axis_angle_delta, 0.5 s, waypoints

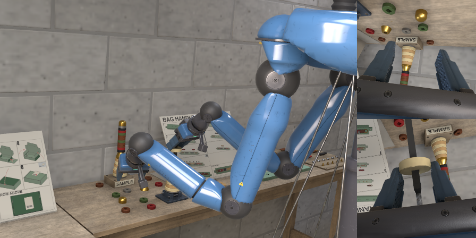R 554 86 208, 72 -3 -69, 4 100 0, 44. L 553 300 129, 62 -36 -69, 50 87 0, 63. Base. Camera -514 1198 622, 68 -71 -20, -71 -70 8

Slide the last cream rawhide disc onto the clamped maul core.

right position: 0.0 0.1 -9.1; rotation: 0.39 -0.27 0.88 0.9; gripper: 3.9
left position: 0.0 0.0 0.0
base: 0.0 0.0 0.0
